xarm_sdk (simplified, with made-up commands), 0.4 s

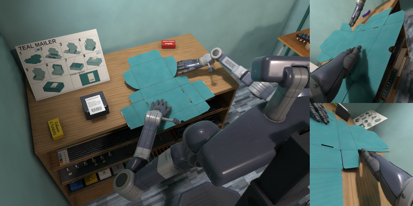R 692 -104 827, 14 23 -96, 49 83 27, 29, tips 56 104 74, 25 143 98, 5 152 103, -17 145 97, -40 122 85. L 466 166 802, 14 -10 -98, -81 56 -17, 31, tips 55 -104 74, 26 -144 97, 4 -156 99, -18 -146 96, -40 -123 85. Base. Camera -250 533 1839, 60 -28 -75, -41 -91 1
right.set_servo_cartesian([692.0, -104.3, 826.7, 164.4, -0.1, 149.4])
right.set_gripper_position(256)
right.move_thumb(55.6, 103.6, 74.2)
right.move_index(24.8, 142.6, 98.5)
right.move_middle(5.1, 152.4, 102.7)
right.move_ring(-17.3, 145.1, 97.3)
right.move_little(-39.8, 122.4, 85.0)
left.set_servo_cartesian([466.1, 166.3, 802.4, -170.0, 0.1, -124.8])
left.set_gripper_position(273)
left.move_thumb(55.1, -104.1, 74.0)
left.move_index(26.3, -143.7, 97.0)
left.move_middle(3.7, -156.3, 98.6)
left.move_ring(-18.1, -146.2, 96.1)
left.move_little(-39.8, -122.5, 84.9)
base.move(0.0, 0.0, 0.0)

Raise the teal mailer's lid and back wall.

right.set_servo_cartesian([651.7, -103.7, 890.1, 172.4, -0.1, 165.4])
right.set_gripper_position(263)
right.move_thumb(55.6, 103.6, 74.3)
right.move_index(26.6, 143.3, 96.7)
right.move_middle(4.6, 153.2, 101.7)
right.move_ring(-17.3, 144.6, 98.0)
left.set_servo_cartesian([464.0, 167.4, 796.4, -172.1, 0.0, -124.8])
left.set_gripper_position(236)
left.move_thumb(55.2, -103.7, 74.7)
left.move_index(26.4, -142.4, 96.0)
left.move_middle(4.1, -149.6, 105.8)
left.move_ring(-17.3, -143.8, 98.3)
left.move_little(-39.9, -122.5, 84.9)
base.move(-0.1, -0.1, 0.0)
